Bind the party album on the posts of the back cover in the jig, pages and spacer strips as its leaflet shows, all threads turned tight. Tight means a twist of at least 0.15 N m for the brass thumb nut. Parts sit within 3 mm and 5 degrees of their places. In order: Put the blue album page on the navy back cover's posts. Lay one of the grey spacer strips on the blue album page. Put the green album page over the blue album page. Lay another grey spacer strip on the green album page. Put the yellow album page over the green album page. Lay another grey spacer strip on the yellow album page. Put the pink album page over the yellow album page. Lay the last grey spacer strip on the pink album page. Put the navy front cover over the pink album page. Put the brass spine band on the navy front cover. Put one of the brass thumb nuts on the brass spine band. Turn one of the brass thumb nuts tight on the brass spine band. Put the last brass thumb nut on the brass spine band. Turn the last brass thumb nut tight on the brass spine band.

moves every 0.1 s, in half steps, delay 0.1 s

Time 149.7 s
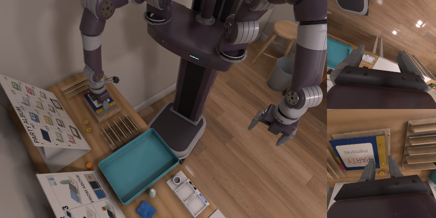C557 R442722396499600499573500432038e458600415 L606668331500600499583500444094e595560378

R470484490498460502500
R470486490498462502500
R477488493498468502500
R481490494498474502500
R488492498500484502500
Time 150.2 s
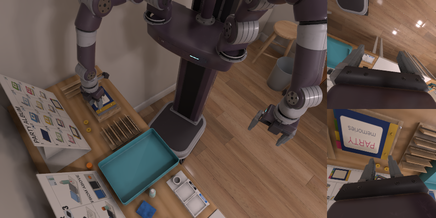C557 R435719393498600497590501456038e457599417 L606668331500600499583500444094e595560378

R494496501500492502500
hold
hold
hold
B507505500
B516512500
